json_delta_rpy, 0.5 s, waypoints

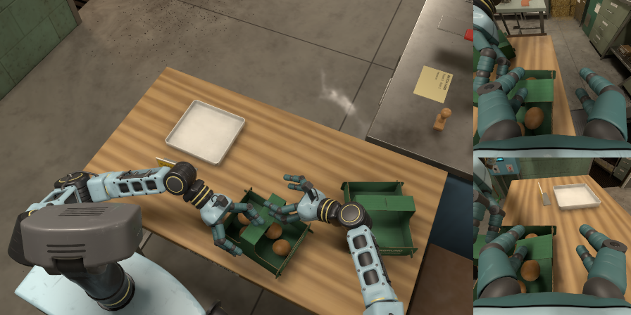R 488 -134 139, 12 89 -44, 99 -13 0, 79, tips 19 -48 131, 19 48 131, -19 48 131, -19 -49 130. L 340 -106 150, -12 -89 -44, -99 14 0, 80, tips 18 48 131, 19 -48 131, -19 -49 131, -19 48 131. Base. Camera -11 -300 1159, 46 27 -85, 47 -88 -3

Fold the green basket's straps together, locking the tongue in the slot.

{"right": {"position": {"x": -0.6, "y": 0.3, "z": 7.7}, "thumb": {"thumb_x": 0.0, "thumb_y": -0.8, "thumb_z": -0.7}, "index": {"index_x": 0.0, "index_y": -0.1, "index_z": 0.1}, "middle": {"middle_x": 0.0, "middle_y": -0.4, "middle_z": -0.5}, "ring": {"ring_x": 0.0, "ring_y": 1.0, "ring_z": 1.0}}, "left": {"position": {"x": 0.3, "y": -0.4, "z": 5.1}, "rotation": {"roll": 0.1, "pitch": 0.0, "yaw": 0.1}, "grip": 0.72, "thumb": {"thumb_x": 0.0, "thumb_y": 0.1, "thumb_z": 0.0}, "index": {"index_x": 0.0, "index_y": 0.1, "index_z": -0.2}, "middle": {"middle_x": 0.0, "middle_y": -1.0, "middle_z": -0.1}, "ring": {"ring_x": 0.0, "ring_y": -0.1, "ring_z": -0.1}}, "base": {"forward": -0.1, "left": -0.1, "turn_left": 0.0}}
